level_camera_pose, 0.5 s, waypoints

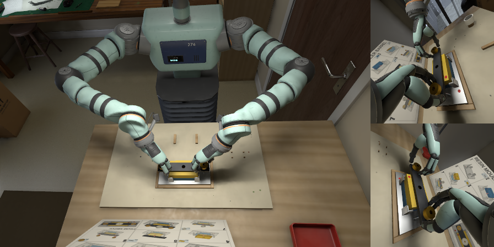R -127 709 340, 0 100 0, 61 0 -79, 37, tips 9 15 104, 20 64 105, 5 65 105. L 18 708 338, 0 100 0, 89 0 46, 35, tips 16 -17 104, 20 -64 105, 5 -64 105. Base. Camera 1683, -5 81 59, 100 7 0
R468677335500600500561500421037t500500500i500500500m500500500 L504677335500600500589500546035t500500500i500500500m500500500 B500500500

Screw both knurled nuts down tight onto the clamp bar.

R469677335500600500563500422029t504507499i500496500m501495499 L504677334500600500588500548029t497494499i500505499m500503499
